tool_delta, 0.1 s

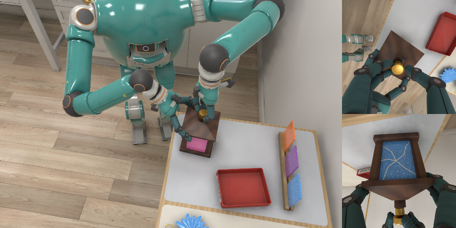R 83 786 505, 70 69 -17, 24 -1 97, 110, tips 0 -65 145, 12 60 146, -12 63 147. L 113 715 494, 0 100 -1, 29 -1 -96, 26, tips 0 22 145, 12 -21 147, -12 -21 146. Base. Camera 1691, 1 83 56, 100 -1 0

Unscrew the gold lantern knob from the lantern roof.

R500500500500500500485t500534502i500478502m500471502 L499499500500500560502t500500500i500499500m500499500 B500500500
